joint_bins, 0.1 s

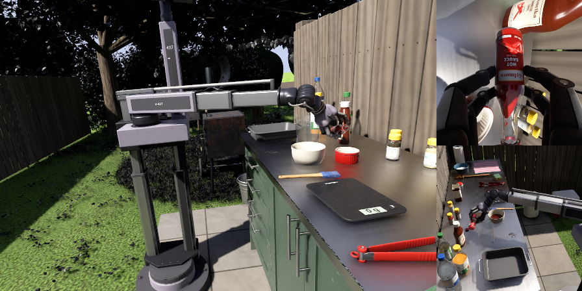R joints -61 150 178 38 -58 -50, 385 885 106, -21 72 -67, -8 67 74, 36, tips 19 -25 146, 18 27 146, -18 25 146, -18 -24 146. Torso joints 850. Camera 1397 279 375, -96 7 -27, 9 99 -8

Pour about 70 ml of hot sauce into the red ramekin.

128 130 129 127 129 140 43 128 128 128 128 128 128 128 128 128 128 128 128 128
